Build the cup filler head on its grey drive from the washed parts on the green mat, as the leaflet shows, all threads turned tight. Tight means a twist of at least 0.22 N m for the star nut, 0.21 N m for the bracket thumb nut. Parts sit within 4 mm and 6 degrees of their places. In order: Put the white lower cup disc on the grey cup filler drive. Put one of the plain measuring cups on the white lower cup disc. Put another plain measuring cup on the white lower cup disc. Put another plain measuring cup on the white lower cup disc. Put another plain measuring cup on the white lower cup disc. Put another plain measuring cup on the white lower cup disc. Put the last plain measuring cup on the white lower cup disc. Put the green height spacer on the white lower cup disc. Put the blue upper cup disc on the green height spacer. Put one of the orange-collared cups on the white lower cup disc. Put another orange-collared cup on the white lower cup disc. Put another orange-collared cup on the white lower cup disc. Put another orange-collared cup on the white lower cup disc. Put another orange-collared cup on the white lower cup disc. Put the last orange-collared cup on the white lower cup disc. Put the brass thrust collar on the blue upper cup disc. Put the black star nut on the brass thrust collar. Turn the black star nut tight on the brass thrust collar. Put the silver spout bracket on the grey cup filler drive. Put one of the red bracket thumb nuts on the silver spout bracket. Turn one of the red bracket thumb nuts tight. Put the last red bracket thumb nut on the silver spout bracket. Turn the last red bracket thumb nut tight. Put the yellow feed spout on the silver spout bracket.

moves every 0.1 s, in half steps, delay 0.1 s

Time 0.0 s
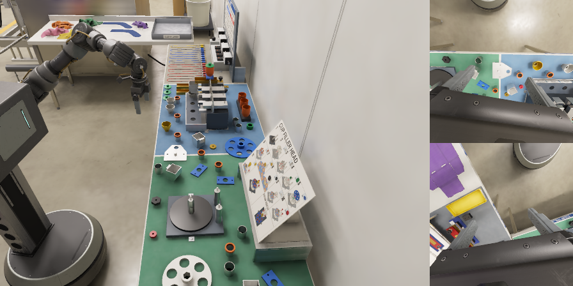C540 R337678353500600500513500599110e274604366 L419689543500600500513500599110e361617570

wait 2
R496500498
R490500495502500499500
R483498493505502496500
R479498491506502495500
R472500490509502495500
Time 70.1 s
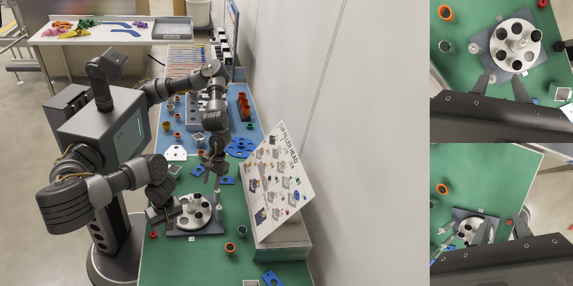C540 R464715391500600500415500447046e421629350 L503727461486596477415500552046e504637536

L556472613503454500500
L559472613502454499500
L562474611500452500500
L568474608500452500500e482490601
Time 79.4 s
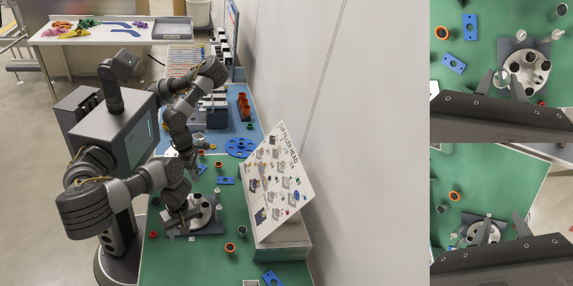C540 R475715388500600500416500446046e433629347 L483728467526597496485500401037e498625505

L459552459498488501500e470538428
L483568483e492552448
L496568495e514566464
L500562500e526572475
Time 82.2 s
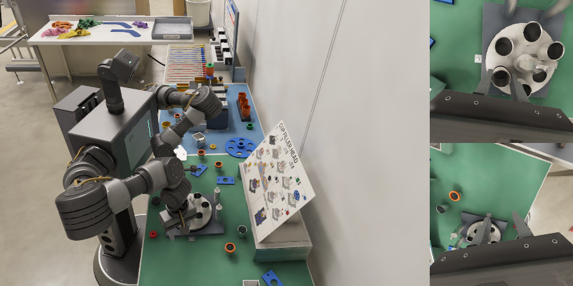C540 R475715388500600500416500446046e433629347 L473749457526597498494500400037e494644484

L500506500
L500508500
L500500500
hold
hold
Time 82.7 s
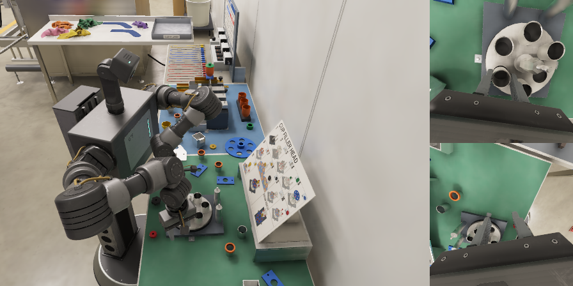C540 R475715388500600500416500446046e433629347 L473749457526597498494500400037e494645483

hold
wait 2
L500498500
L500498500502498499500
L502498499
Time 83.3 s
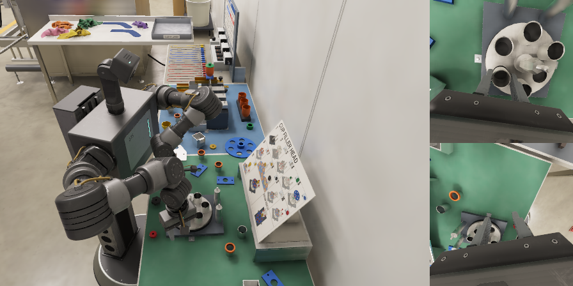C540 R475715388500600500416500446046e433629347 L473749457526597499495500400037e494644483

hold
L500502500
L501506502
L500510500e507516499
L500500500e500500500
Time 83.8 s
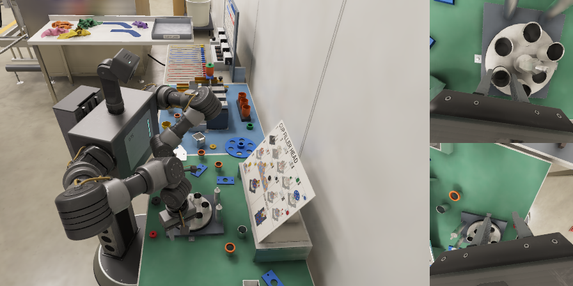C540 R475715388500600500416500446046e433629347 L473749456526596499495500400037e494645483

hold
hold
hold
L498498501
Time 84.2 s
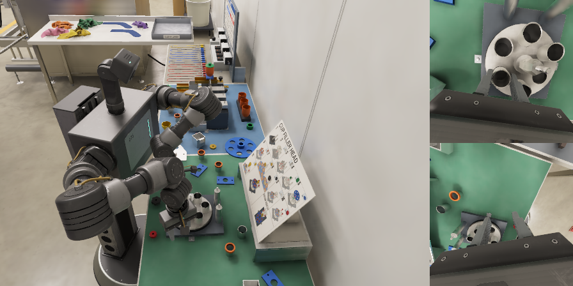C540 R475715388500600500416500446046e433629347 L473750456526596499495501400037e494645483

hold
L500500500
L500502500
L500504500
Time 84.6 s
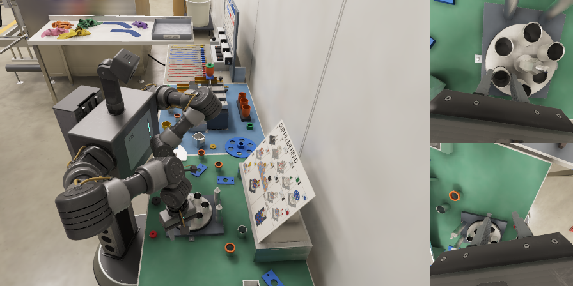C540 R475715388500600500416500446046e433629347 L473749456526596499495500400037e494645483

hold
L498504501
hold
L500504500
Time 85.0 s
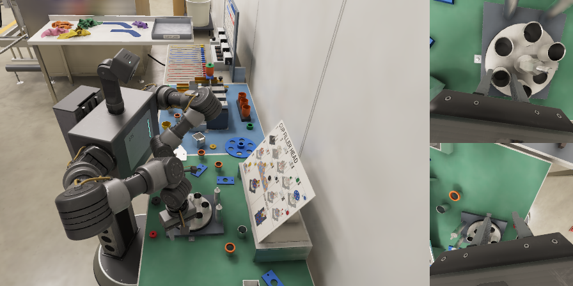C540 R475715388500600500416500446046e433629347 L473750457526596499495501400037e494645483

L500504500
L500504500
L498504501
hold
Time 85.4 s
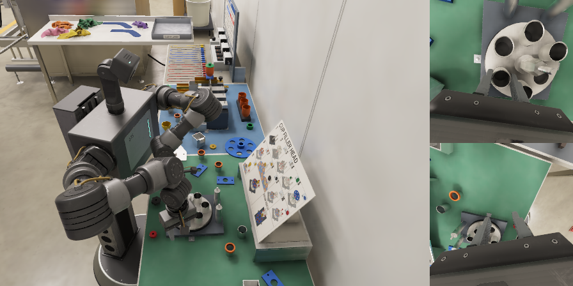C540 R475715388500600500416500446046e433629347 L473751456526596499495501400037e494646482

L500504500
hold
L500504500
hold
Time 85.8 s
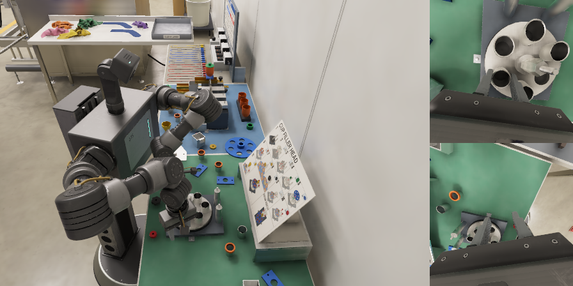C540 R475715388500600500416500446046e433629347 L473752456526596499495501400037e494647482

L500504500
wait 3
L501502502
hold
L502502499
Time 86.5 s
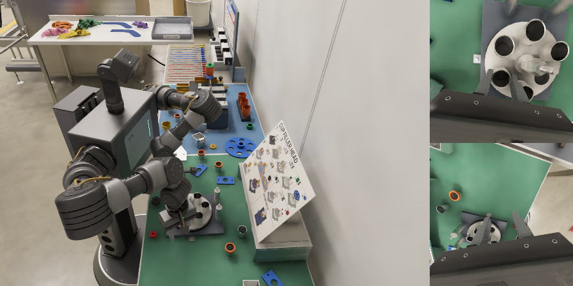C540 R475715388500600500416500446046e433629347 L473752457526596499495500400037e494647482

L500504497e504510499
L499504498
L497502500
L496502501
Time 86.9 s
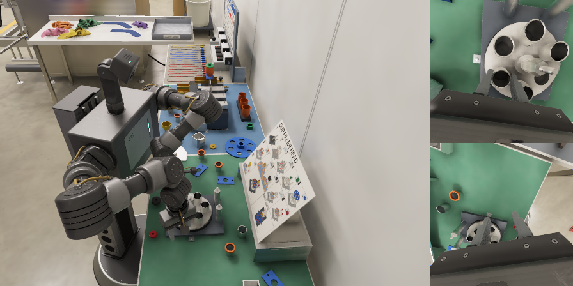C540 R475715388500600500416500446046e433629347 L473752456527596499495500400037e494648482

L497504503
hold
L495502504
L497502505
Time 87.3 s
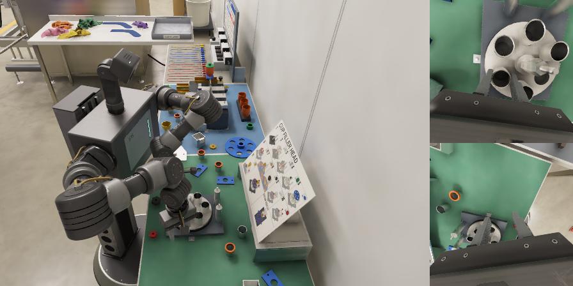C540 R475715388500600500416500446046e433629347 L473752457527596499495500400037e495648482

L500504506
L501504504
L501504502
L503504503
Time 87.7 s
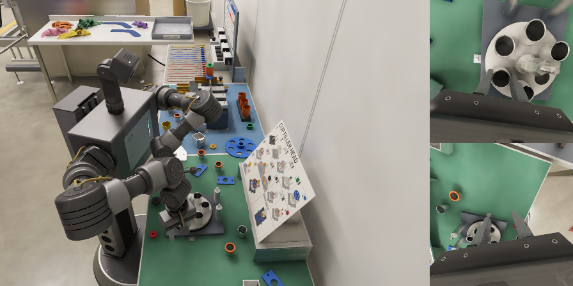C540 R475715388500600500416500446046e433629347 L473752457527596499495500400037e495648482

L504502502
L504504499
L503504497
L502504496
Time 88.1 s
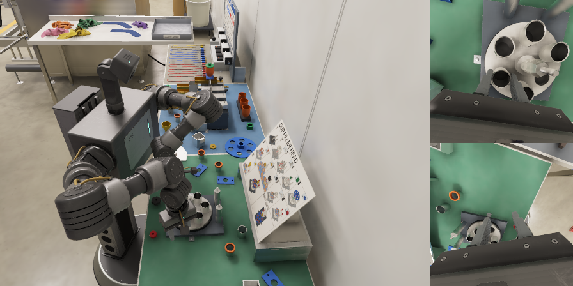C540 R475715388500600500416500446046e433629347 L473752457526596499495501400037e495648482

L499504496
L499502496
L498504494
L495504494e504512499
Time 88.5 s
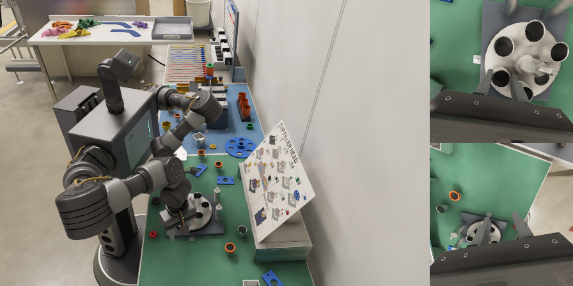C540 R475715388500600500416500446046e433629347 L473752456527596500495501400037e495648482

L493504495
L493502495
L495502497
L493502498
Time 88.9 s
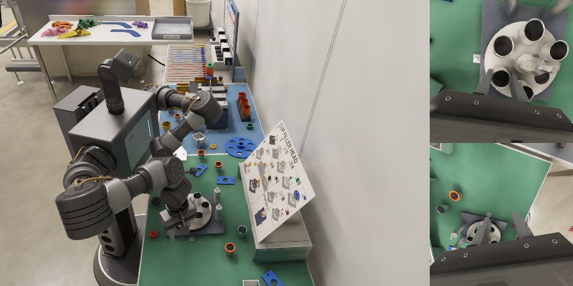C540 R475715388500600500416500446046e433629347 L473752456527596500495501400037e495649482

L493504501
L494502502
L495502504
L494504505
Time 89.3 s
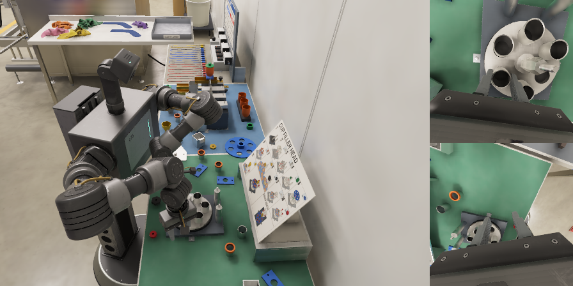C540 R475715388500600500416500446046e433629347 L472752456527596499495500400037e495649482

L495504507
L497502508
L498504510
L499504508
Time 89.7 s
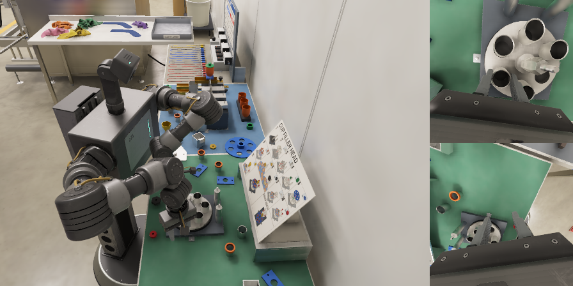C540 R475715388500600500416500446046e432629347 L472752456527596498495499400037e495649482

L501502507
L501504504
L501504502
L502502499
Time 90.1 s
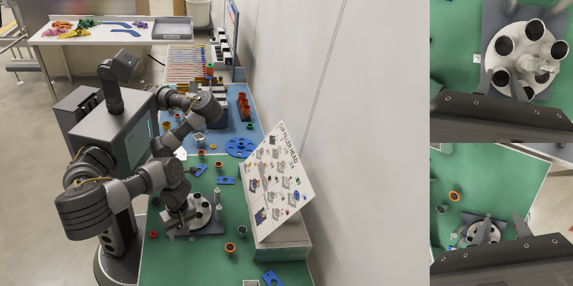C540 R475715388500600500416500446046e432629347 L473752457527596499495500400037e495649482

hold
L502504499
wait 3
L503502500
L506502500
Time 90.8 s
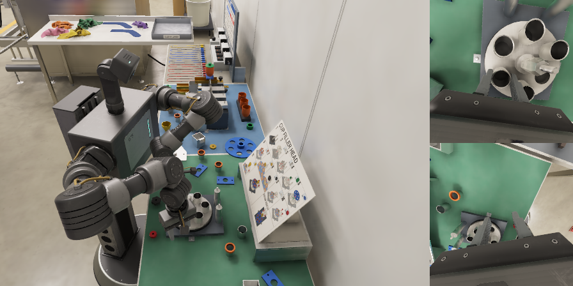C540 R475715388500600500416500446046e433629347 L473752456526596499495500400037e495649482

L507504499
hold
L506502500
L507502499
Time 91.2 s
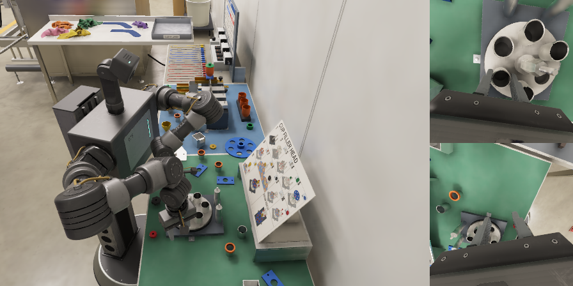C540 R475715388500600500416500446046e432629347 L473752456526597499495500400037e496649483

L509504498
L509504495
L509502495
L510502494
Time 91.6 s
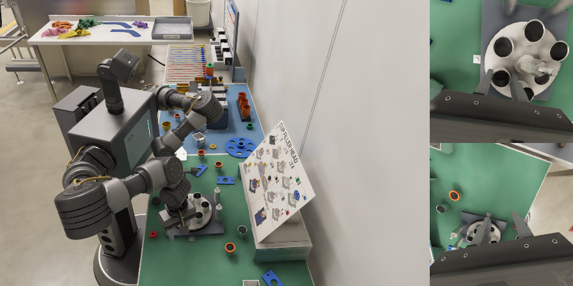C540 R475715388500600500416500446046e433629347 L473752456525597500495501400037e496649483

L502500499500500500500
hold
hold
hold
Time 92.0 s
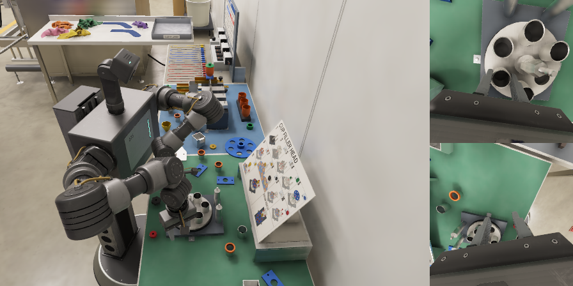C540 R475715388500600500416500446046e433629347 L473752456525597500495502400037e496649483

hold
L502502499500500500510
L502500499500500500509
hold
hold
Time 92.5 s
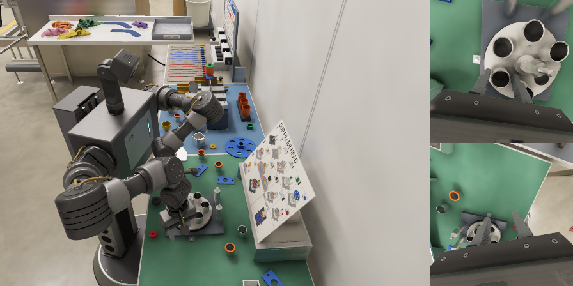C540 R475715388500600500416500446046e433629347 L473752456525597500495502400046e496649483

hold
hold
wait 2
R520510511499490498500 L500474500497500500500
R545522524496476495504 L503444503
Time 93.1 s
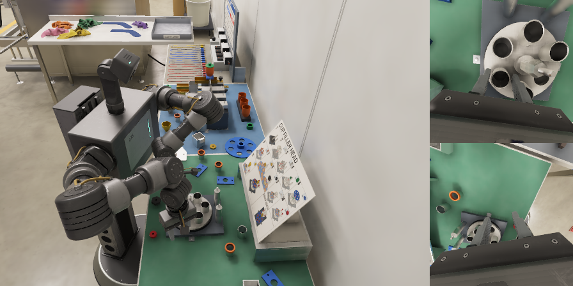C540 R477716389500600500417500445046e434629348 L473750456525597499495501400046e496648484

R575534541492462494500 L514414517497500500500e504424547
R596542552491452492500 L527406535e499398569
R606548559492448491500 L548424564e516410595
R609550559492446488500 L566450588e540444613
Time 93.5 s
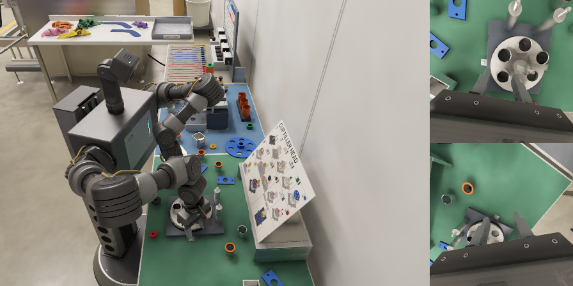C540 R491723396504600496434499425050e447630355 L477735460526597498495499400046e496635492

R611550560494444487500 L578468602e556470629
R611550560494444487500 L581474605
R611552560495446485500 L581474605
R609552559497446484500 L578472605
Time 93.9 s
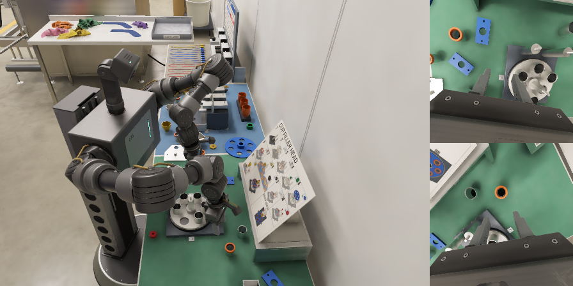C540 R516734410515599495471500404050e468639372 L494727483525597498494499400046e508626525

R604554558500448484500e554544556 L575472604
R597556554500450484500 L570472608
R572552541499462487500 L564472614e486492658
R542544524499478493500 L555472619e462482655
